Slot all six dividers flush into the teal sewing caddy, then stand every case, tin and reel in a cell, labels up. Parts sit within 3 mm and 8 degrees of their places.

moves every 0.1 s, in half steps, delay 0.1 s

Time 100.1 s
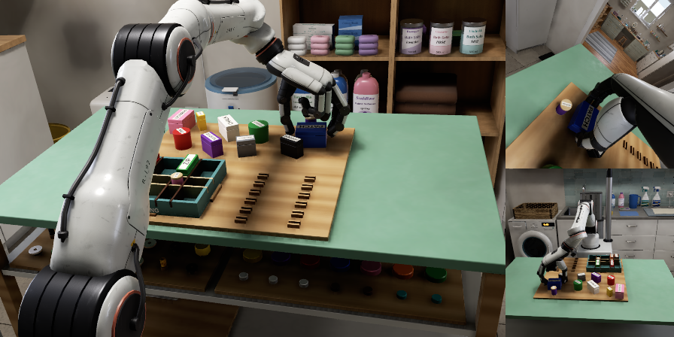C528 R524628530500600498599499484072t521519677i534612678m509612678r486557593l470556585e461552433

Rt500504500i500495500m500495500
Rt500499500i500499500m500495500
R501494498t500504500i500499500m500499500l501500499
R501482498t501510499i499497500m499497499r500500497l501500497
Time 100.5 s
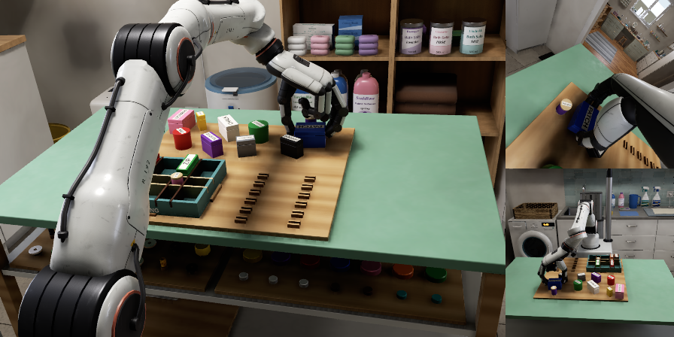C528 R524628530500600498599499484068t521519677i534608678m509608678r486557593l470556585e461552433

R499468498t501517498i499493499m499495498r500500496l501500496
R498448499500498500500m500493498r500500496
R497432497t501516498i500490499m500491498r500500496l501501496
R478434487500488500500r500500496
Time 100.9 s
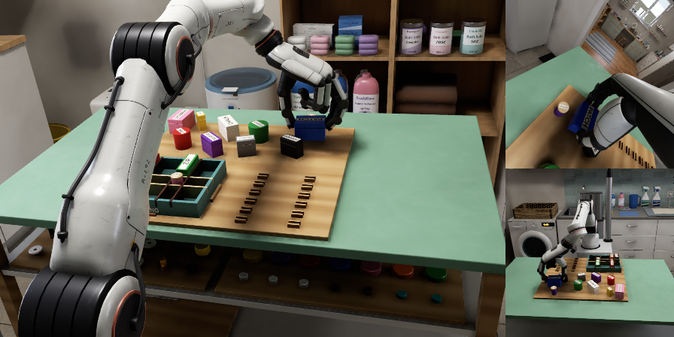C528 R524620530500600498599499485065t521522677i533608678m509608678r486557589l470556581e460551432

R449448479500472500500r499501496l501501497
R425468469500462500500t500516498r499501496l500501497
R415486463500456500500
R408498461500452500500r500501496l500501497
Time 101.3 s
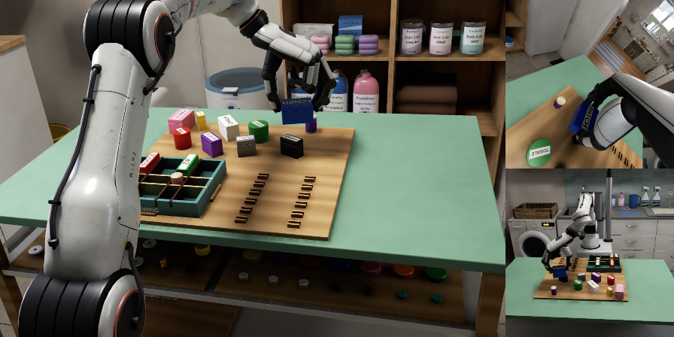C528 R512611526501600498600499507064t521522677i534607678m509608678r486558584l470558576e453535416

R395500456501446502500
R383500451501440502500t501516498i499492499r500501497l500501497
R381502450501438502500
R381502450501436502500r499502499
